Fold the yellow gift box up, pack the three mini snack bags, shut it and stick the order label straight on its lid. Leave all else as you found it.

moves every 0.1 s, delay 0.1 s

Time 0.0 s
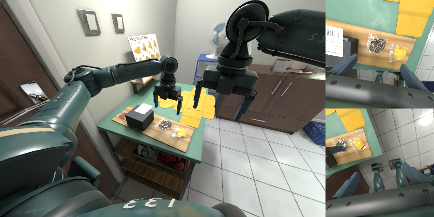C537 R544558318500600501588500452110e597517267 L508587359501600501588500452110e437543337 E529537

hold
E492502
E473506
E443512
E411518
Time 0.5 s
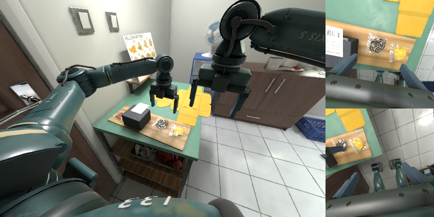C538 R538557320500600501590500457110e595517272 L501587359501600501590500457110e431542333 E525538

E382524
E360528
E346531
E341532
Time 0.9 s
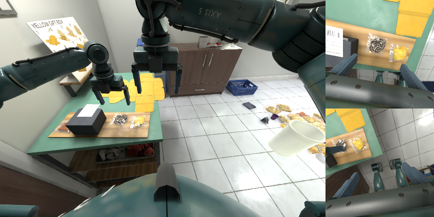C544 R491555326500600501600500506110e564515311 L439585342500600501600500506110e390540286 E497544

E346532
E360529
E383524
E413518
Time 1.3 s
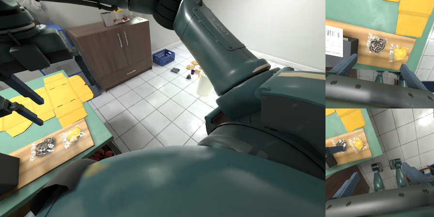C552 R436553300499600501576500565110e503512332 L385582282500600501576500565110e380538207 E460552

E448511
hold
hold
hold
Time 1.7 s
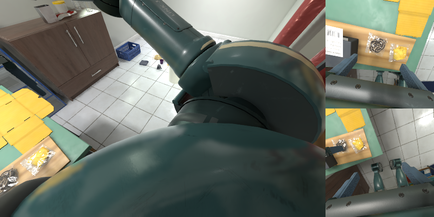C554 R421552283499600500559500581110e479511330 L376581253500600501559500581110e389537180 E446554

hold
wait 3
E514498
E540495
E575491
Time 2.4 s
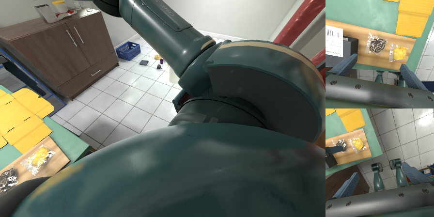C554 R423552285499600500560500580110e481511330 L377581256500600501560500580110e388537182 E447554

E607487
E630484
E641482
E639483
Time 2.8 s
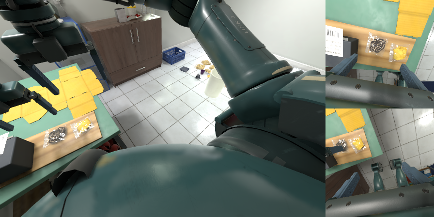C551 R453553314499600501589500546110e526512330 L400582308500600501589500546110e378538237 E473551

E623485
E595488
E559493
hold
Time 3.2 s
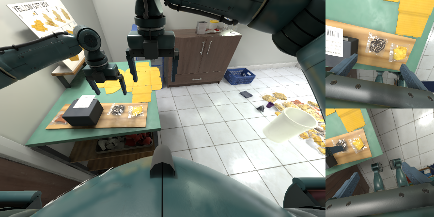C547 R500554327500600501600500497110e571513306 L450584348500600501600500497110e396539297 E502547

hold
hold
hold
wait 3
B500499501
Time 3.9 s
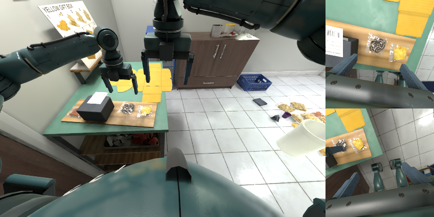C547 R506554327500600501600500490110e575514301 L458584351501600501600500490110e400539304 E506547

B501496502
B501493504
B502490506
B502487508
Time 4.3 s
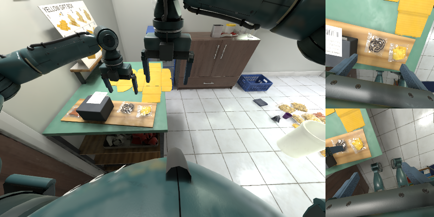C547 R506554327500600501600500490110e575514301 L458584351501600501600500490110e400539304 E506547

B503485510
B503482511
B503479513
B504477514
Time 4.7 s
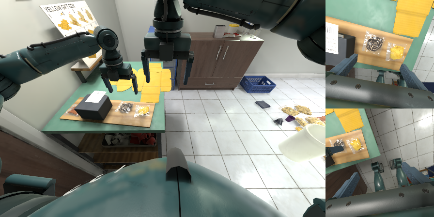C547 R506554327500600501600500490110e575514301 L458584351501600501600499490110e400539304 E506547

B505475516
B505472517
B505470518
B505468519
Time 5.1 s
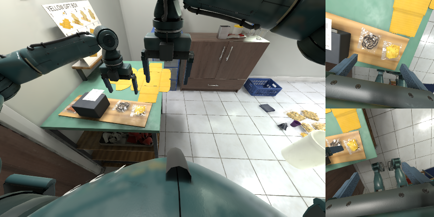C547 R506554327500600501600500490110e574514301 L458584351501600501600499490110e399539304 E506547

B506467521
B507465522
B507464523
B507462523
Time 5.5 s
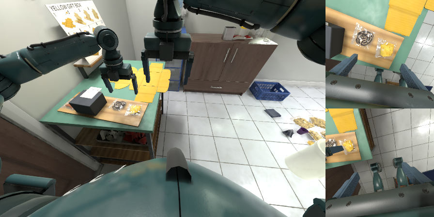C547 R506554327500600501600500490110e574514301 L458584351501600501600499490110e399539304 E506547

B507462524
B507461524
B507460525
B507460525
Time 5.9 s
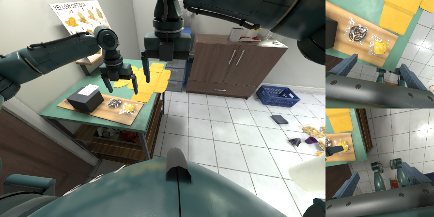C547 R506554327500600501600500490110e574514301 L458584351501600501600499490110e399539304 E506547

B508460525
B508460525
B507460525
B507461524
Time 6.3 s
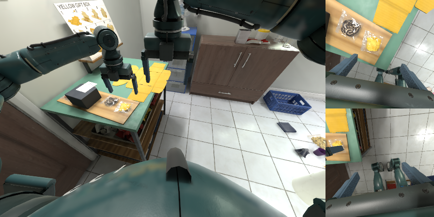C547 R506554327500600501600500490110e574514300 L458584351501600501600500490110e399539304 E506547

B507462523
B507462523
B506463523
B506465522
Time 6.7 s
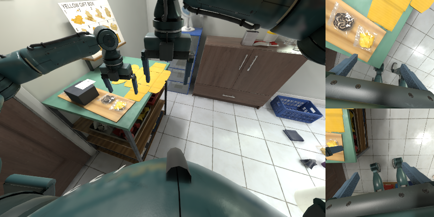C547 R506554327500600501600500490110e574514301 L458584351501600501600499490110e399539304 E506547

B506467520
B506469519
B506470519
B505472518
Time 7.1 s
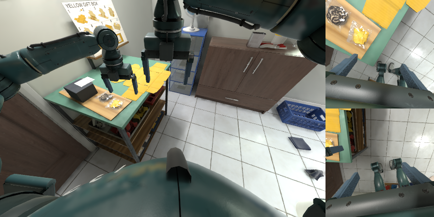C547 R506554327500600501600500490110e574514301 L457584351501600501600500490110e399539304 E506547

B504475516
B504477514
B504480512
B503482511
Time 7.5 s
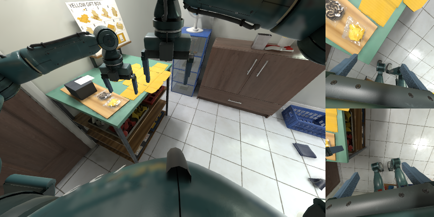C547 R506554328500600501600500490110e575514301 L458584351501600501600500490110e400539304 E506547

B502485509
B502488508
B502491506
B501493504
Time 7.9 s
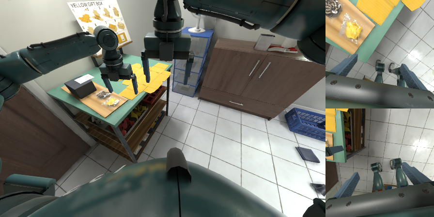C547 R506554328500600501600500490110e575514301 L457584351500600501600500490110e400539304 E506547

hold
B501498501
B504497504
B508494508
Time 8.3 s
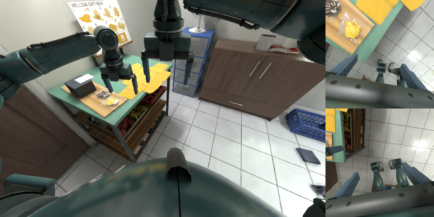C547 R506554328500600501600500490110e576514301 L458584351501600501600500490110e401539304 E506547

B513490512
B518486516
B523483520
B527480524
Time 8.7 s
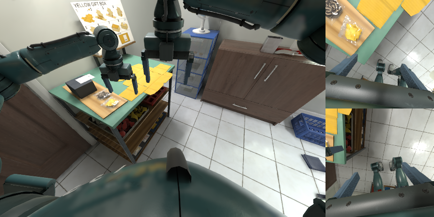C547 R506554328500600501600500490110e575514300 L458584351501600501600499490110e400539303 E506547

B531477528
B534475532
B538472535
B541470537
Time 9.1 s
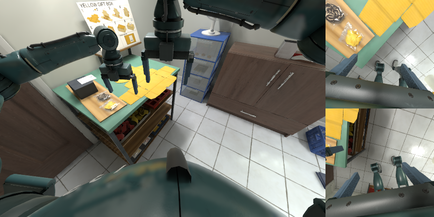C547 R506554328500600501600500490110e575514299 L458584351501600501600500490110e400539303 E506547

B544468539
B547467542
B549466544
B550464545
